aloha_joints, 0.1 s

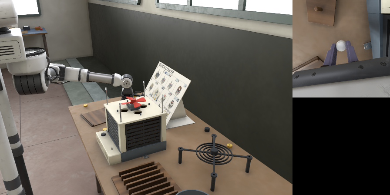R joints -76 78 102 96 104 79 -15, 699 230 40, 1 0 -100, -13 -99 0, 25. Torso joints 690. Base. Camera 248 -990 725, 38 83 -40, 90 -43 -2
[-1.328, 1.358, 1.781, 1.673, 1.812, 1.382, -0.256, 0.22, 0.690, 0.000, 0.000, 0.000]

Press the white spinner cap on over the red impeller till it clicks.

[-1.346, 1.430, 1.715, 1.732, 1.736, 1.447, -0.271, 0.12, 0.690, 0.000, 0.000, 0.000]
